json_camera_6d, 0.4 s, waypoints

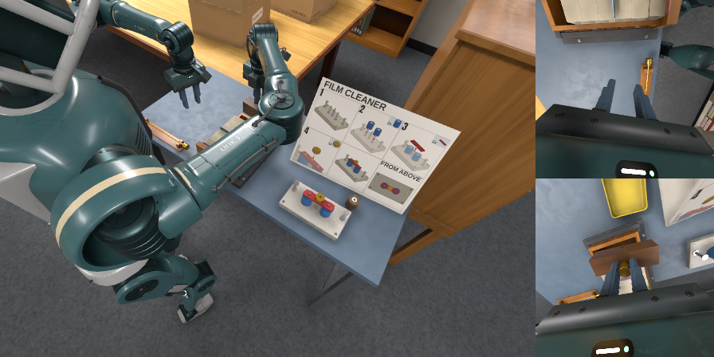R -22 -246 852, -6 57 82, 78 54 -32, 19. L -246 -248 857, -7 55 83, -76 51 -40, 33. Base. Camera 771, 7 -55 -83
{"right": {"position": [-0.022, -0.246, 0.852], "rotation": [0.628, -0.619, 0.471, 0.776, 0.544, -0.320], "gripper": 0.019}, "left": {"position": [-0.246, -0.248, 0.857], "rotation": [0.644, 0.663, -0.382, -0.762, 0.508, -0.402], "gripper": 0.033}, "base": [0.000, 0.000, 0.000]}

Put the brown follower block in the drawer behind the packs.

{"right": {"position": [-0.042, -0.255, 0.874], "rotation": [0.562, -0.665, 0.493, 0.825, 0.493, -0.276], "gripper": 0.000}, "left": {"position": [-0.246, -0.248, 0.857], "rotation": [0.644, 0.663, -0.383, -0.762, 0.508, -0.402], "gripper": 0.033}, "base": [0.000, 0.000, 0.000]}
